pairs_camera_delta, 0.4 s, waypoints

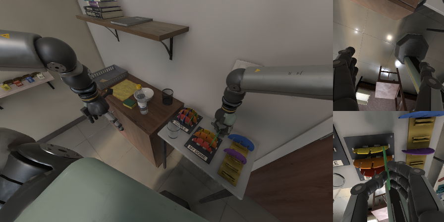R 284 107 592, 5 77 64, 76 39 -53, 0, tips 0 -9 144, 23 6 146, 0 6 147, -23 6 146. L -271 52 509, 0 68 73, 91 30 -28, 126, tips 0 76 145, 23 -74 147, 0 -74 147, -23 -74 147. Base. Camera 1463, 0 -68 -74

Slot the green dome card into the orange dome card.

R: position x=+0 y=+21 z=+24 rotation rx=-1.0 ry=+1.1 rz=-1.0 grip=+1 thumb thumb_x=+0 thumb_y=+22 thumb_z=-13 index index_x=+0 index_y=-12 index_z=-6 middle middle_x=+0 middle_y=-13 middle_z=-6 ring ring_x=+0 ring_y=-11 ring_z=-6 | L: position x=+0 y=+0 z=+0 | base forward=+0 left=+0 turn_left=+0.0
